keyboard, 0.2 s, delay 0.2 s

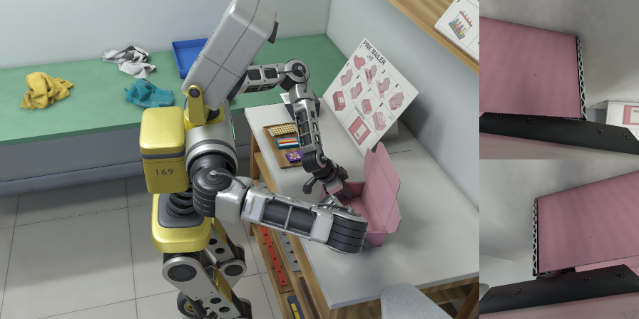R 385 1095 887, 64 77 6, -9 0 100, 9. L 368 1095 1100, 65 75 13, -8 -10 99, 18. Base. Camera 1121, 0 66 75, 100 0 0

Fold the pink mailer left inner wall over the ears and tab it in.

R> x4 L> z3
